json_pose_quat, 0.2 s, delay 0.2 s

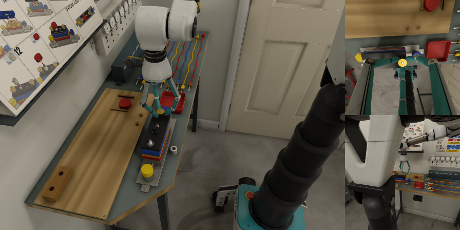R 483 14 110, 0 0 -100, -55 -83 0, 21, tips 0 -16 199, 15 7 199, -14 10 199. Base. Camera 317 540 663, 16 -68 -72, -98 -21 -3
{"arm": {"position": [0.483, 0.014, 0.110], "rotation": [0.001, -0.957, 0.289, 0.001], "gripper": 0.021, "thumb": [0.000, -0.016, 0.199], "index": [0.015, 0.007, 0.199], "middle": [-0.014, 0.010, 0.199]}, "base": [0.000, 0.000, 0.000]}

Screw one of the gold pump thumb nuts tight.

{"arm": {"position": [0.483, 0.013, 0.110], "rotation": [0.000, -0.728, 0.686, -0.001], "gripper": 0.004, "thumb": [0.000, -0.007, 0.196], "index": [0.002, 0.004, 0.194], "middle": [-0.003, 0.000, 0.195]}}
